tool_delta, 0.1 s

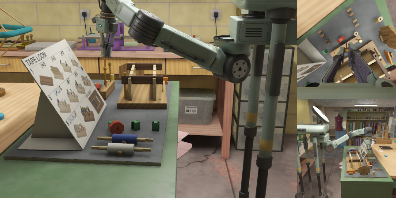R -187 256 1506, -13 99 9, 62 1 79, 10. Base. Camera 1306, 0 29 96, 100 0 0

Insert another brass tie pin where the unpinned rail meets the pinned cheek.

R499522461500498504496 B500500500
